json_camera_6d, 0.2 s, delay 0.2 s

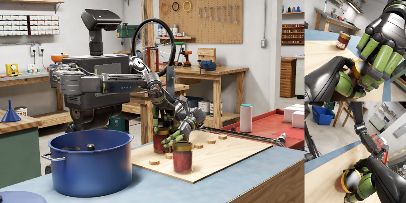R 37 106 1624, 2 99 16, 43 -16 89, 86, tips 15 -4 124, 24 98 126, 6 97 125, -10 40 66, -21 39 60. L 45 163 1633, -87 48 -10, -21 -17 96, 64, tips 16 -5 125, 24 -84 126, 7 -84 125, -10 -43 55, -22 -42 51. Base. Camera 1383, -3 -98 -17
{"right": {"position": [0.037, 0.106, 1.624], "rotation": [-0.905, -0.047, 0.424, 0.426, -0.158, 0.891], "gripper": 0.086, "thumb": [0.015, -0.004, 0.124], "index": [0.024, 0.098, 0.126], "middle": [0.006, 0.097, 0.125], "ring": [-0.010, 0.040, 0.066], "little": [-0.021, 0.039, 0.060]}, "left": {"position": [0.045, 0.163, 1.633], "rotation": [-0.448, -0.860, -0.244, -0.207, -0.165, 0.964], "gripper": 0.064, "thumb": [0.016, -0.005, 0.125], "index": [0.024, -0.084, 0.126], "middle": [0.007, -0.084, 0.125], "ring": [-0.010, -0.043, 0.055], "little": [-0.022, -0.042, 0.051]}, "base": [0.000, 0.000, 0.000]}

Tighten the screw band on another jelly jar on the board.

{"right": {"position": [0.037, 0.112, 1.626], "rotation": [-0.905, -0.046, 0.424, 0.425, -0.158, 0.891], "gripper": 0.085, "thumb": [0.015, -0.003, 0.124], "index": [0.024, 0.097, 0.126], "middle": [0.006, 0.095, 0.125], "ring": [-0.010, 0.040, 0.066], "little": [-0.021, 0.039, 0.060]}, "left": {"position": [0.046, 0.165, 1.633], "rotation": [-0.449, -0.859, -0.247, -0.208, -0.168, 0.964], "gripper": 0.050, "thumb": [0.015, -0.043, 0.119], "index": [0.022, -0.068, 0.124], "middle": [0.006, -0.065, 0.121], "ring": [-0.010, -0.044, 0.055], "little": [-0.021, -0.042, 0.051]}, "base": [0.000, 0.000, 0.000]}
